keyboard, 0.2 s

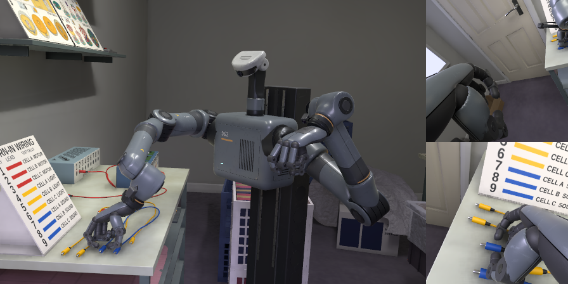R -274 483 1140, -4 94 -33, -95 6 30, 10, tips 18 28 108, 26 65 109, 6 44 75, -13 41 66. L 188 244 1060, -17 98 -11, 80 20 56, 10, tips 18 -28 107, 26 -65 109, 6 -44 75, -13 -40 67. Base. Camera 1307, 1 16 99, 100 -4 0

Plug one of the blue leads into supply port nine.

R> x8 thumb 0 5 0 index -1 -6 0
